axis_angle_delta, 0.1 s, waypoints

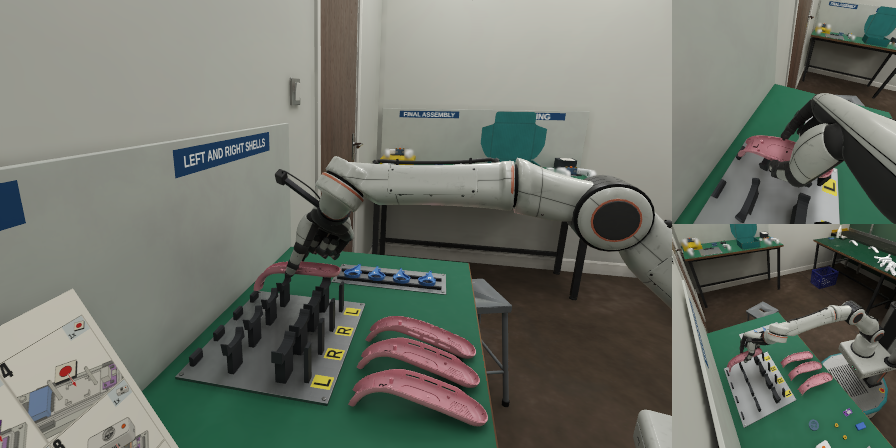R 895 10 112, 46 10 -88, 21 -98 0, 27, tips 22 34 177, 22 101 178, 9 64 89, -15 60 80, -31 59 72. Base. Camera 425 784 476, 41 -86 -29, -90 -43 1

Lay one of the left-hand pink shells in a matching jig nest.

position: 0.0 0.1 0.0; rotation: 0.07 -0.99 -0.14 0.6; gripper: 1.1; thumb: 0.1 0.7 -0.1; index: 0.0 -0.5 -0.1; middle: 0.0 0.0 0.0; ring: 0.0 0.0 0.0; little: 0.1 -0.1 0.1
base: 0.0 0.1 0.0
